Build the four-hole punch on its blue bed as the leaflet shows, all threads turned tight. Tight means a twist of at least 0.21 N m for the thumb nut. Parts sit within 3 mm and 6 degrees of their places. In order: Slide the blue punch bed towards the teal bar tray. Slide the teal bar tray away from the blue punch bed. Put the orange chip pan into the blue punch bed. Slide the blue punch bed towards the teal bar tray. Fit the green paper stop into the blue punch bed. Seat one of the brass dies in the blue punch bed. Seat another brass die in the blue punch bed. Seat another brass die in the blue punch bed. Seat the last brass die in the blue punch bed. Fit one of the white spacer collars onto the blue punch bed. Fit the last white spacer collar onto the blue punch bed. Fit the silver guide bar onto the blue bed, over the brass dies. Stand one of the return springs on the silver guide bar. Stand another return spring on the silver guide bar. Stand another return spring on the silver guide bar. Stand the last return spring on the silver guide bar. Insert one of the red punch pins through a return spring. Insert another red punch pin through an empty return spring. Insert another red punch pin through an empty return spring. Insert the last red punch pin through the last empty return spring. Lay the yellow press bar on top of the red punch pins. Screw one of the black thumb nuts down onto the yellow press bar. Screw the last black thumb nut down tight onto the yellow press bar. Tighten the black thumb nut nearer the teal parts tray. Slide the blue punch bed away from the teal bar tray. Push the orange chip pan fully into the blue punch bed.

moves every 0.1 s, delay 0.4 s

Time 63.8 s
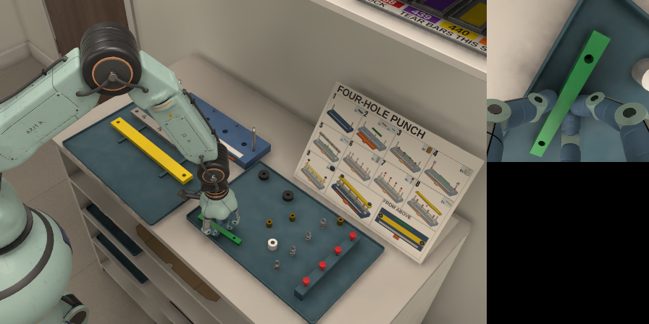C547 R493778455504600504567494574009t500481647i509506644m495506646e448639444

R501493551
R500494552500501500500
R500494553
R500493552
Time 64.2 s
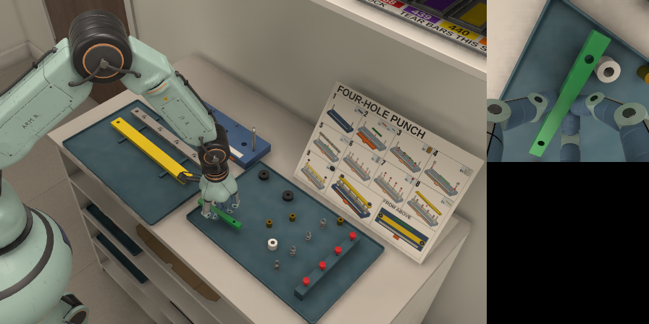C547 R493771465504600504567494574009t500481647i509506644m495506646e445636447

R501493553501500500500m506489494
R501494553
R500495553
R500495553
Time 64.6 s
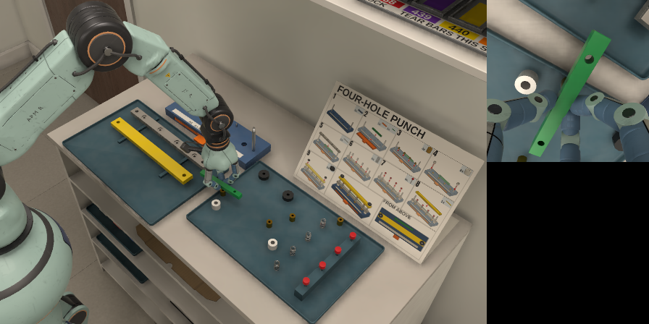C547 R493769488504600504568494573009t500481647i509506644m495506646e442638459

R501496553
R501496554
R500497554501501500500
R500497552
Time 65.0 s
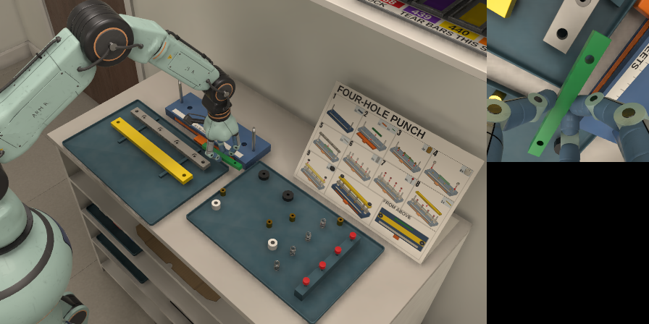C547 R493766514504600504568494573009t500480647i508505644m495505646e438646472

R500496552
R500497549t500511496i498496498m505489495
R501500543500500499500
R501507529
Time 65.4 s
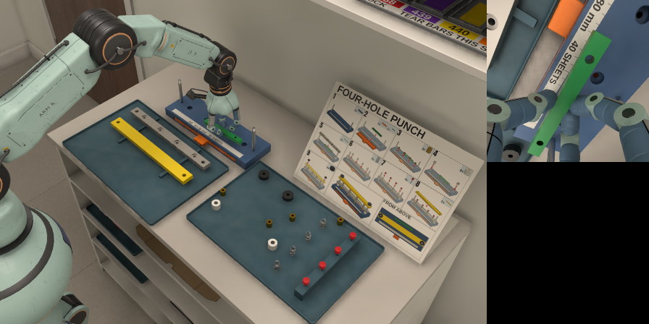C547 R493764535504600504568495573009t500480647i508505644m495505646e437654480

R500512513
R501509504
hold
hold
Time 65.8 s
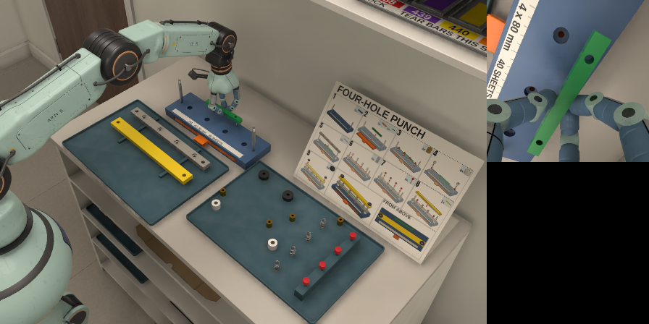C547 R492765556504600503568495573009t500480647i509505644m495505646e435676492

hold
hold
R503505500498503502500
R504509500496505504500t500512495i499497499
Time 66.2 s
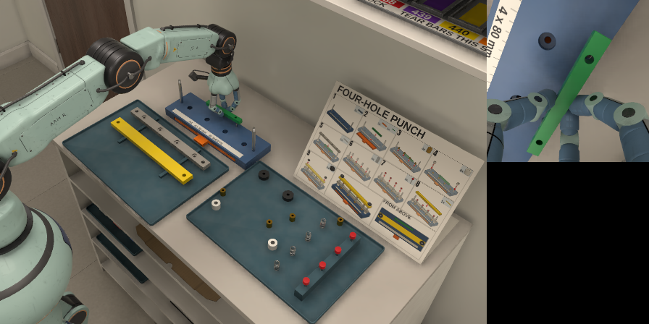C547 R493767557504600504568494573009t500480647i509505644m495505646e435679492

R502508500
R500503499499501501500
R499500499
hold
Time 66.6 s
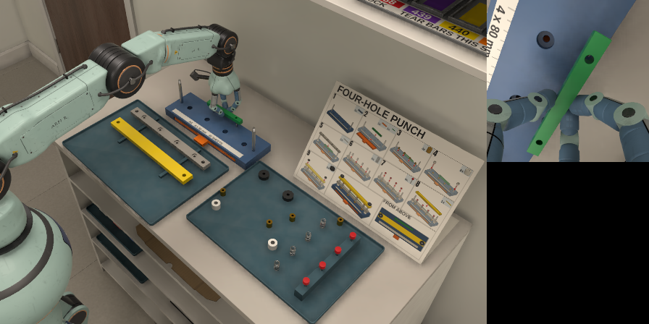C547 R493769557501600501571498570009t500480647i509505644m495505646e436690493

hold
R500500501
hold
R500502500
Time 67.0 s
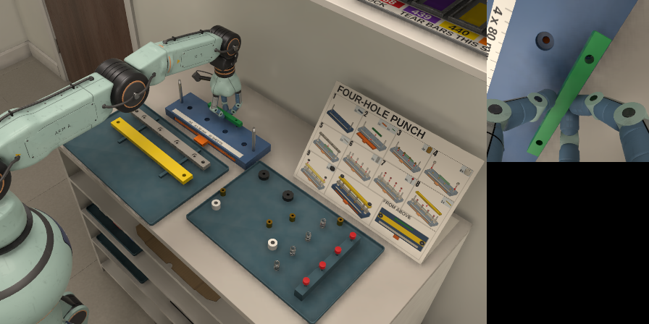C547 R493770557500600500572499570009t500480647i509505644m495505646e436693493

R500504500
R500506500
R500506500
R500506500t500513494i499496499
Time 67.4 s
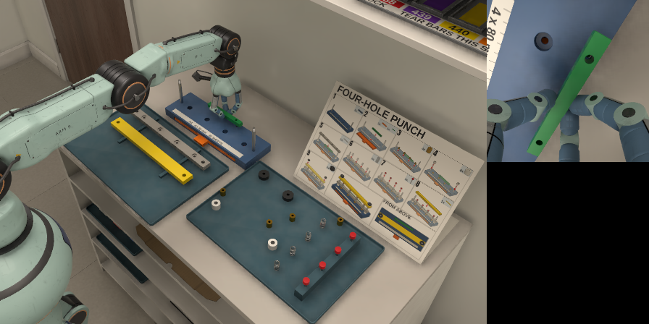C547 R493770557501600500572499570009t500480647i509505644m495505646e436695493

R500506500
hold
hold
R500500500e500504500
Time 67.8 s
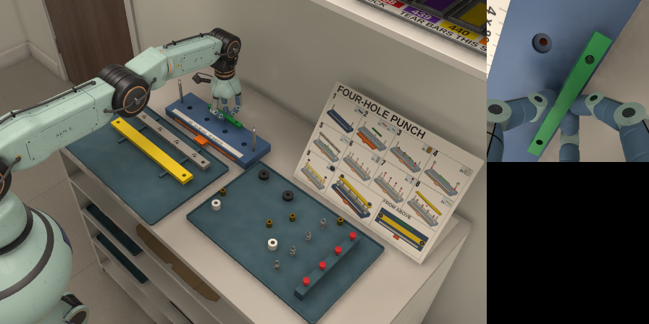C547 R493772558501600500572499570009t500480647i509505644m495505646e436698493

hold
hold
hold
hold
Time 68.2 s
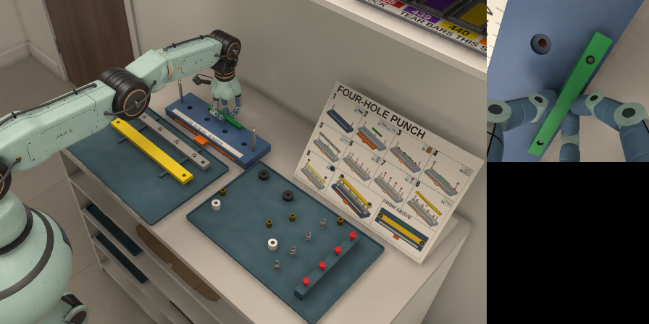C547 R493773558500600500572499570009t500481647i509506644m495506646e436700492

hold
Rt500506498i500498500m502495498e500504500
Rt500501500i499500500m501500500
Rt500498500i502501500m498501500
Rt500496500i504502500m496501500
Rt500491499i510505500m486506499
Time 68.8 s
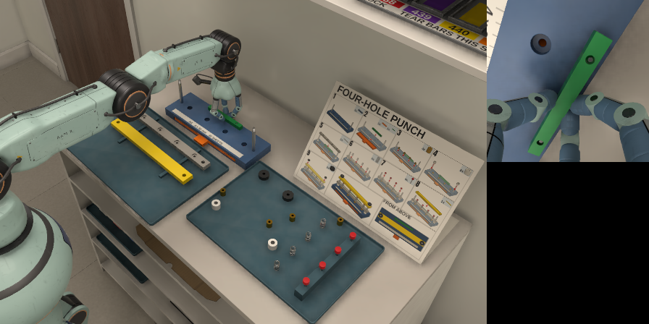C547 R493773558500600500572500570009t500481647i509506645m495506646e436701492

Rt500491499i512505501m482507499
Ri508504501m486505500
Rt500501500i504502501m494502501
Rt500505500m499500501
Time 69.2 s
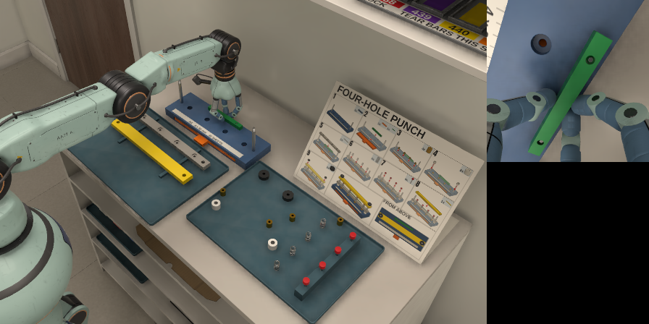C547 R493773558500600500572500570015t500477647i511508645m492508646e436702492

Ri501501501
hold
hold
hold
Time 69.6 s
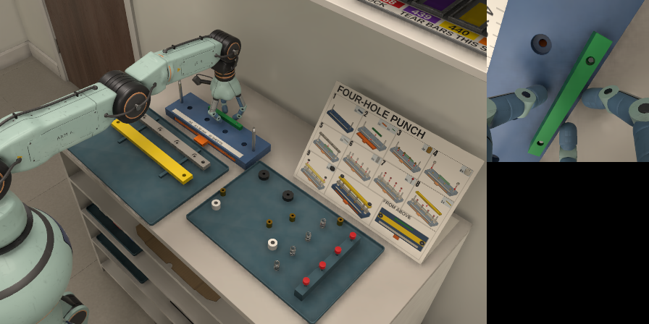C547 R493773557500600500572500570037t500471646i521512646m477513646e436702492

R501490499e501478500
R503479496500499500500t500504500i496497500m504497500e503458499
R508473485500496500500
R516472474500492500500t500504500i496497500m504498500
R520475466500489501500t500501500i498499499m502499499
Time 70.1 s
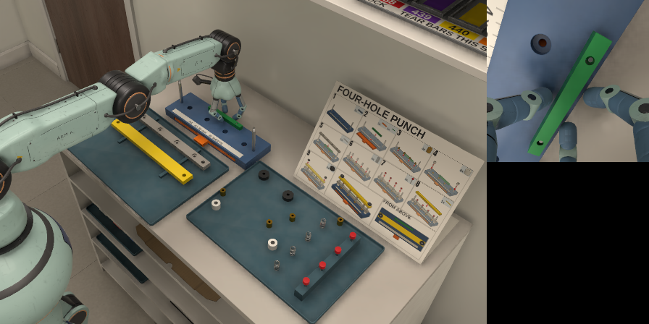C547 R493773558500600500572500570034t500475646i522513646m478513646e436702492

R521476462500487501500t500504498i494497497m506497497
R520476460499486500500t500501500i498499499m502499499
R520477459499485500500t500503499i495497498m504497498
R519480459499484500500t500505498i493496497m507496497
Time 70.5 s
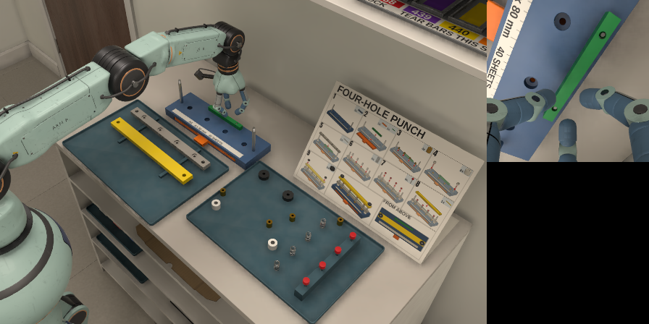C547 R499761549501600501565499576025t500479646i518510647m482511646e440676487

R517485459500484501500t500506498i492495497m508495497
R512498463499484501500t500496502i505503503m495503503
R508512467499483500500t500498501i503502502m497502502
R503527472499483500500t500496502i507504503m494504503
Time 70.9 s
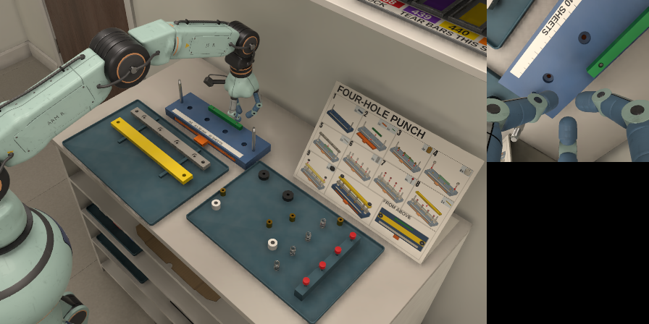C547 R507752534500600501550499587019t500481645i514508645m485509645e443665480

R500536476500484500500
R501533479500490500500
R501525482
R501513490
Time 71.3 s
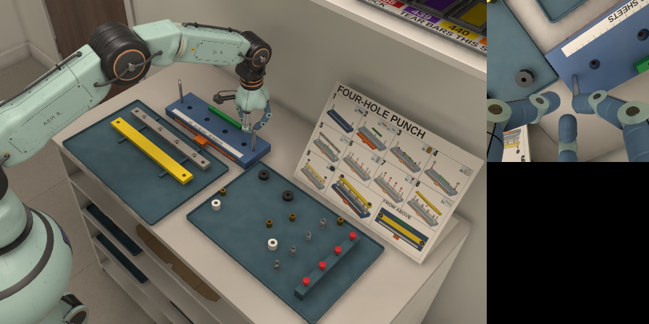C547 R513753516500600501523499597016t500482645i513507645m486508645e446657471

hold
hold
hold
B500499500
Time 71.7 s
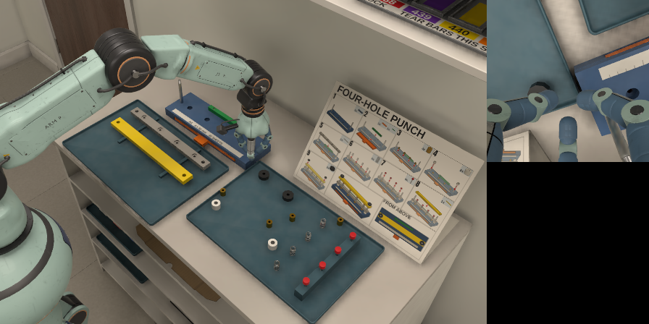C547 R513766507500600501511500599021t500481646i516509646m484509646e449659468

B500495500
B500490500
B501486500
B501481500
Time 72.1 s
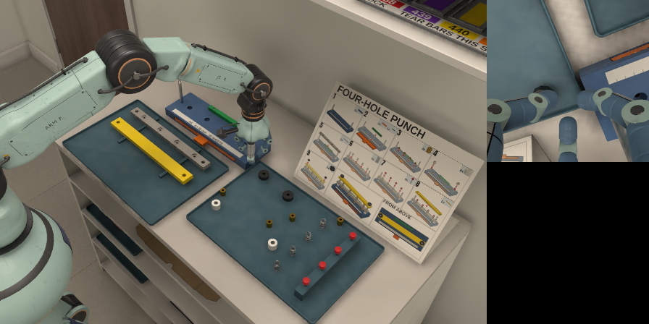C547 R513766507500600500511500599021t500481646i516509646m484509646e449659468

B501476500
B501473500
B502470500
B502468500
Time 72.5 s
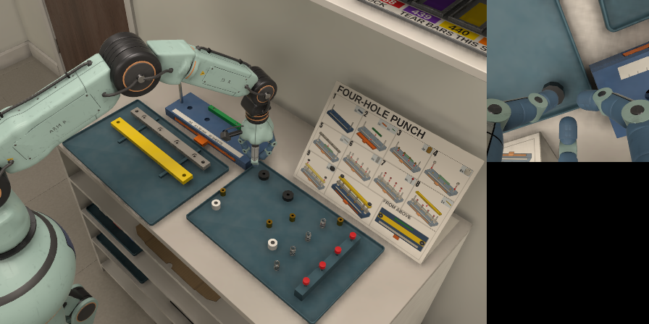C547 R517766504500600500511500599021t500481646i516509646m484509646e452659466

B502466500
B501464499
B501463499
B502464500
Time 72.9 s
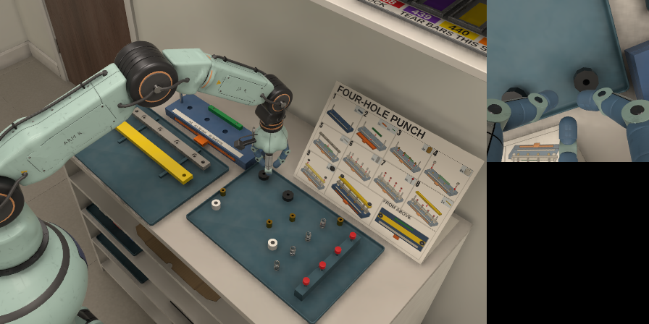C547 R526766495500600500511500599021t500481646i516509646m484509646e460659458

B502465500
B502466500
B501469500
B501472500
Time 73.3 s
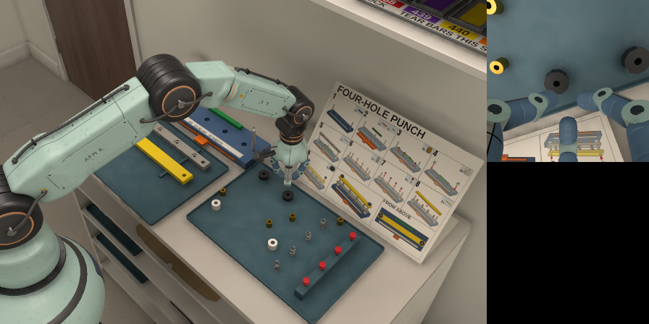C547 R538766484500600501511499599021t500481646i516509646m484509646e472659447

B501475500
B501479500
B501483500
B501488500
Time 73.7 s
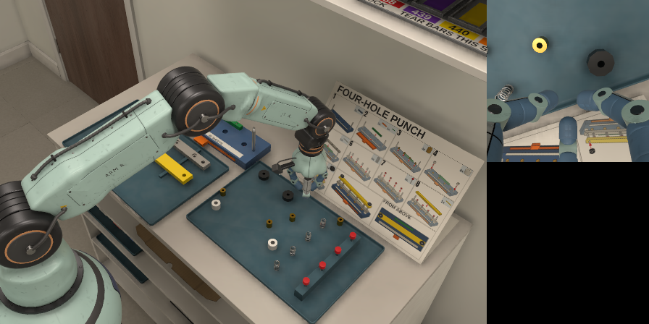C547 R549766475500600500511500599021t500481646i516509646m484509646e483659437

B500493500
hold
hold
hold
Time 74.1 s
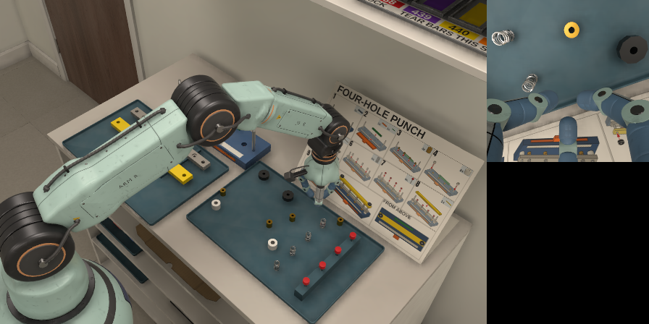C547 R556766469500600501511499599021t500481646i516509646m484509646e491659430

hold
hold
hold
hold
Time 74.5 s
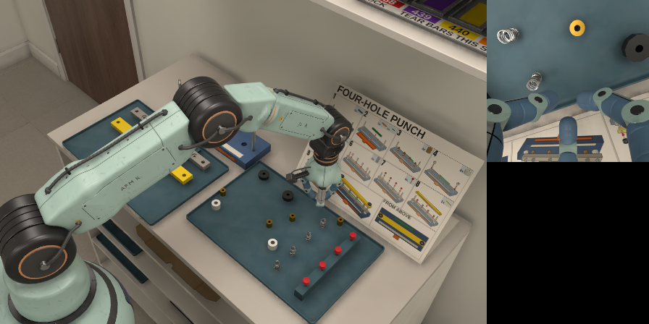C547 R556766468500600500511500599021t500481646i516509646m484509646e492659430

R507499496500499500500
R516499492500496500500
R523501489500492500500
R527503487500488500500
R525505488500487500500
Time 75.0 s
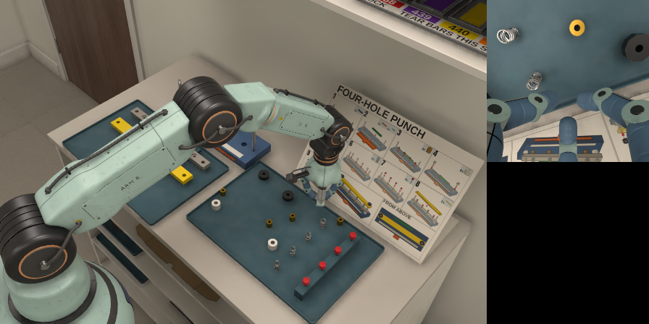C547 R556766468500600500511500599021t500481646i516509646m484509646e492659430

R521507489499488500500
R513510494500493499500
R506512498500498499500
R502508499
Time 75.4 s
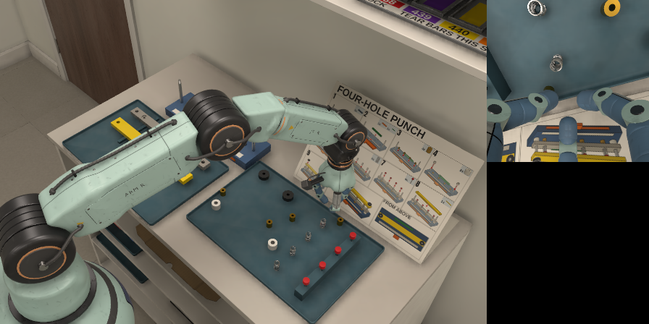C547 R567766463500600500497500600021t500481646i516509646m484510646e497669426

hold
R500500500
hold
R500501500
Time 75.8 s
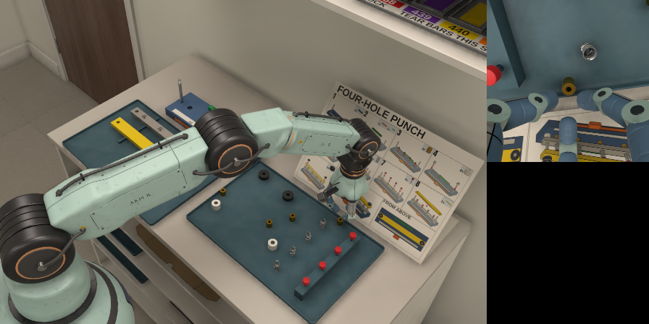C547 R572771461500600500488500599021t500481646i516509646m484510646e499676425

R500508501
R499515502
R499517502
R500515501
R500508500
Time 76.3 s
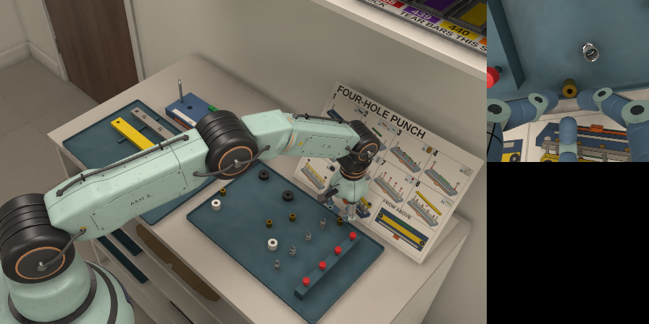C547 R572771461500600500488500599021t500481646i516509646m484510646e500677426

hold
hold
Rt500504500i497498500m503498500
hold
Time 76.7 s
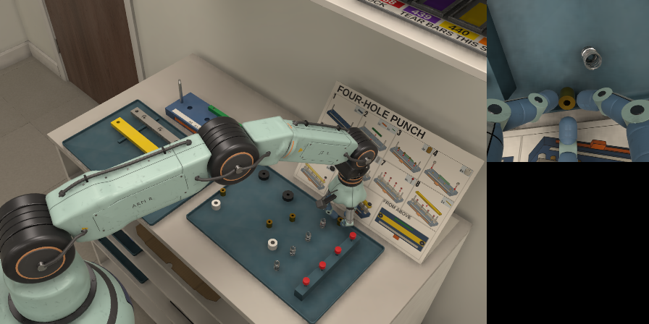C547 R572778462500600500488500599021t500481646i516509646m484510646e500681426

Rt500504500i496498500m503498500
Ri496498500m503498500
Rt500499500i501500500m503498500
Rm504498500
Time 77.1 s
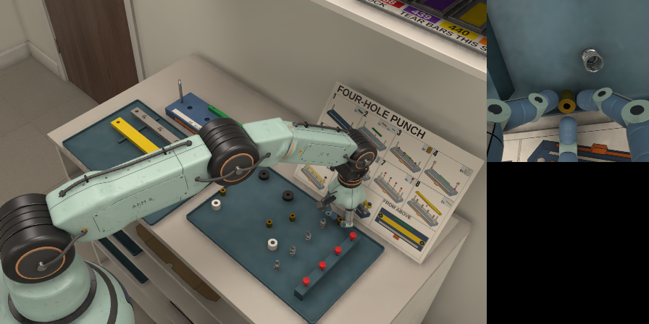C547 R571778462500600500488500599020t500482646i516509646m484509646e500681426

R500501500t500505498i494496497m504497498
Rt500510496i488493494m509495494
Rt500511495i486492493m512493492
Rt500511495i487491492m513493492
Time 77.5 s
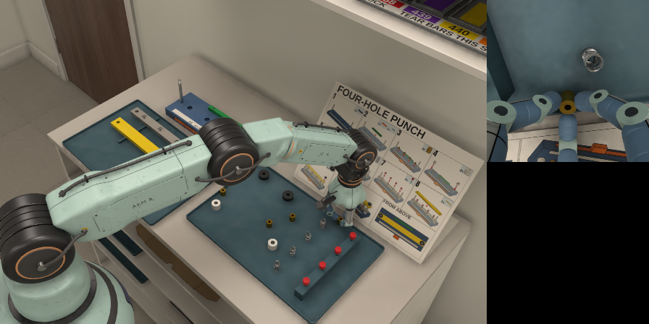C547 R571778462500600500488500599015t500484647i514508647m488507647e500681426

Rt500512494i487489491m514492491
hold
hold
R497490501
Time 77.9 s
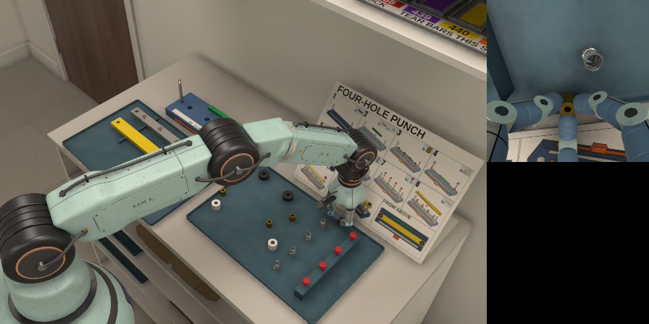C547 R572778462500600500488500599010t500486646i511508646m489506646e500681426

R492480504
R479477513500499500500t500510496i490490494m511494494
R466481522t500508496i492491495m508495496
R459484527500499500500
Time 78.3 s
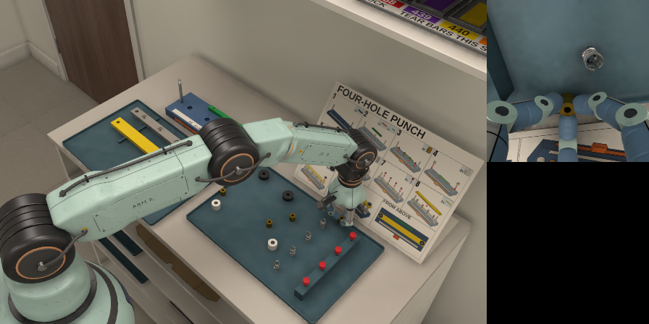C547 R572778462500600500488500599010t500487646i510508645m489506645e500680426

R457487529t500510495i490491493m509495495
R457489530500499501500t500512494i488490492m511494493
R456489531500498501500t500513493i486489491m512493492
R456489530t500512494i488490492m510494494
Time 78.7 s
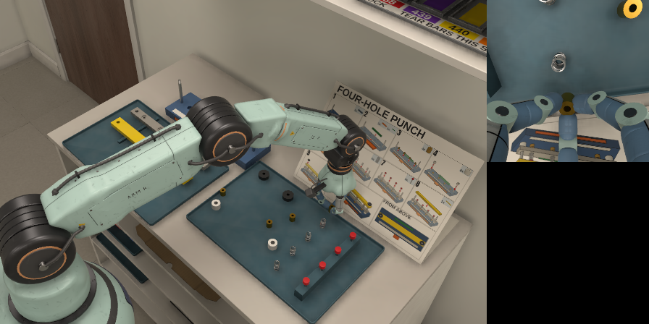C547 R560769469501600500487500599010t500486646i511507646m490506645e493663431

R455489530500499501500t500513493i487489491m511493493
R455490529500499501500t500512494i488490492m510494494
R455490530t500510495i490491494m508495496
R456490530500499501500t500509496i491492495m506496497
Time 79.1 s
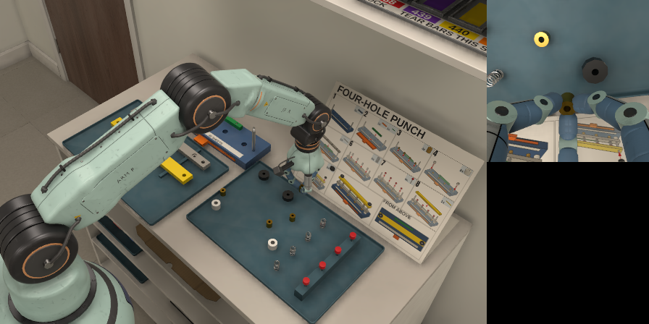C547 R541764482501600500485500599009t500486646i511507646m491506645e482652438

R458491530500498501500t500510495i490491493m508495495
R459493533500498500500t500509496i491491494m507495496
R464496537
R474499543500498501500
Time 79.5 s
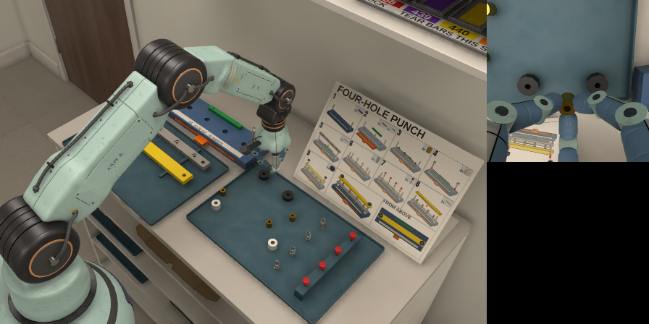C547 R523760493500600500484500599010t500486646i511507646m490506645e474646442

R487504545
R504511543501499500500t499510495i490491494
R517517537501499500500
R516520523t499512494i489490493m509494495
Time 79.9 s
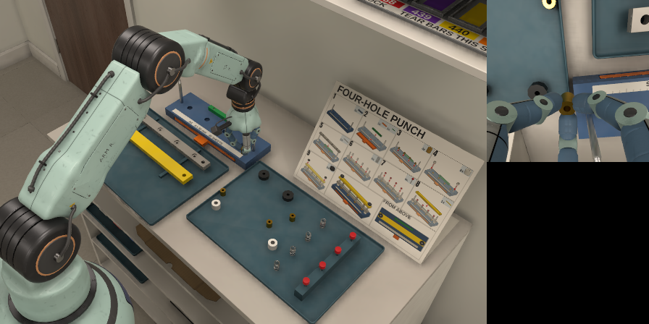C547 R505757508501600500482500598010t500486646i511507646m490506645e464644449

R510520511t499513493i487489491m510493494
R505512504t499514493m511493494
Rt499510495i491491494m506496497
hold
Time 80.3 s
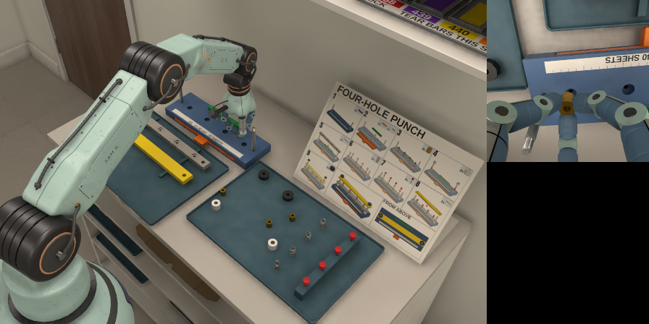C547 R506762528500600499480501598010t500486646i511507646m490506645e465666460

Rt499510495
R500502499t499510495
R499509499500500499500
R498515498
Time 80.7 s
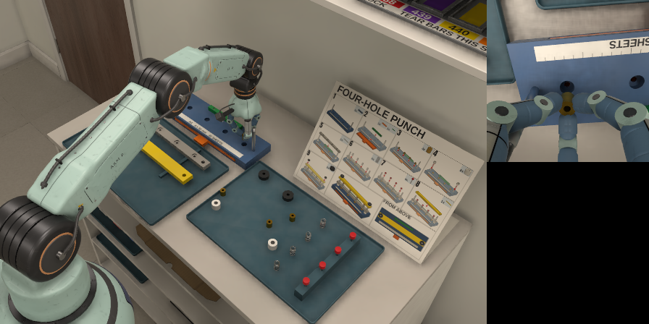C547 R507766529500600500479500598010t500486646i511507646m490506645e466670461

R498512499499500499500
hold
hold
hold
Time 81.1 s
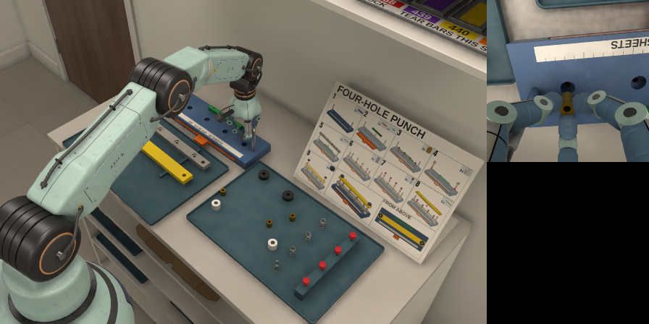C547 R507769529501600500480500598010t500486646i511507646m490506645e466671461

R500501500
R500504500
R499505500
hold
R500500500
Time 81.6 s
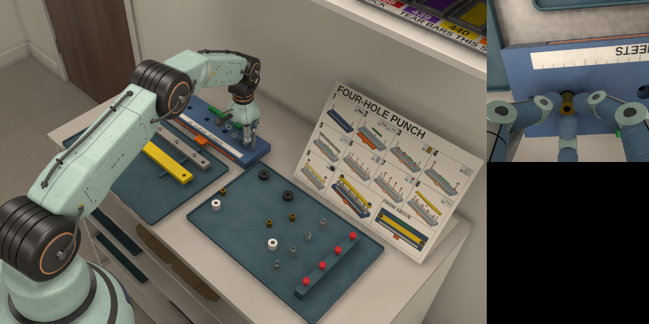C547 R507771529501600499480501598010t500486646i511507646m490506645e465672462

hold
hold
Rt499506497i495494497m503497498
Rt500501500i499499500m501500500
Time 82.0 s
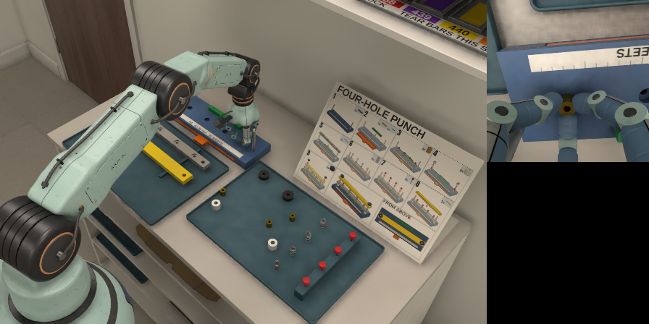C547 R507772529501600499480501598010t500486646i511507646m490506645e466673462

Rt500498500i501501500m499501500
Rt500497500i503502500m497502500
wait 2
Ri502501500m497501500
Rt500499500m497501501
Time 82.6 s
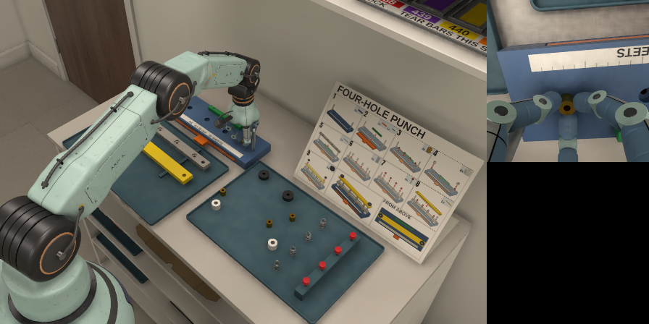C547 R507772529501600499480501598013t500484647i512508647m489507646e466673462

Ri502500500
hold
Rm499501500
hold
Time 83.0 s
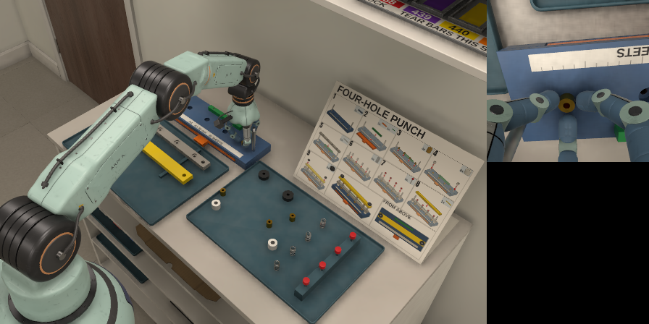C547 R507772529501600499480501598020t500482647i515510646m485509646e466673462

hold
R499491499
R495483496
R485483486500501500500
R476487475500504501500
R478491465500507501500
R486495458500509500500
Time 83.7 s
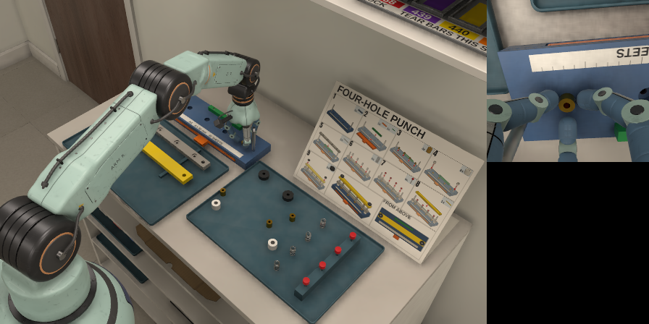C547 R506770528501600499480501598022t500481647i516509646m484509646e465668461

R502498457500509500500
R516499458500510501500
R526501460499510501500
R532501462499508501500
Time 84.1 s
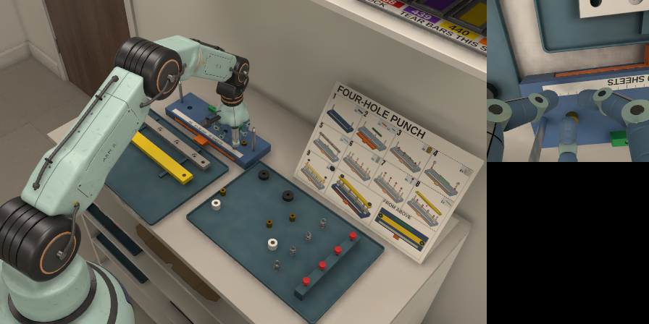C547 R498765516501600500487500599022t500481647i516509646m484509646e461649454

R535501464500508501500
R536501465500508500500
R535502464500508500500
R534502464500508500500
